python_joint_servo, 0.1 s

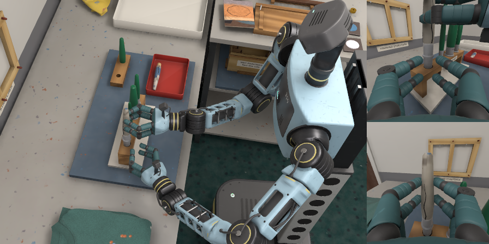R joints 13 -7 -39 96 -61 -41 147, 599 25 232, 100 8 0, 8 -100 0, 15, tips 19 -16 130, 19 15 130, -19 17 131, -19 -19 130. L joints 53 49 -91 90 56 29 96, 565 79 131, 62 -78 0, -78 -62 -1, 21, tips 19 21 129, 19 -16 128, -19 -16 128, -19 16 128. Torso joints 679. Base. Camera 468 910 1469, -3 -59 -81, -100 -4 7
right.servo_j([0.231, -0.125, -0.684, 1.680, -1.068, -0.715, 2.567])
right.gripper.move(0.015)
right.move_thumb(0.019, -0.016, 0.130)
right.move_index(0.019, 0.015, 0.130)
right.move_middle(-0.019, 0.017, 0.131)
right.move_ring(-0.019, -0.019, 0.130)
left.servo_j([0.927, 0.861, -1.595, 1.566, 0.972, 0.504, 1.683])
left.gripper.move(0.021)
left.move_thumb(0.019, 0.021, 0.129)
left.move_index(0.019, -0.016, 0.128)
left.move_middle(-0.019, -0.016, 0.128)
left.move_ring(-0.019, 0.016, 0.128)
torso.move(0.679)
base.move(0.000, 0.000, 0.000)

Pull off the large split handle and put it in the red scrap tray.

right.servo_j([0.231, -0.125, -0.685, 1.680, -1.070, -0.714, 2.569])
right.gripper.move(0.000)
right.move_thumb(0.019, 0.001, 0.123)
right.move_index(0.019, -0.009, 0.118)
right.move_middle(-0.019, -0.009, 0.118)
right.move_ring(-0.019, 0.006, 0.120)
left.servo_j([0.947, 0.744, -1.570, 1.472, 0.983, 0.462, 1.675])
left.gripper.move(0.033)
left.move_thumb(0.019, 0.026, 0.131)
left.move_index(0.019, -0.026, 0.131)
left.move_middle(-0.019, -0.026, 0.131)
left.move_ring(-0.019, 0.026, 0.131)
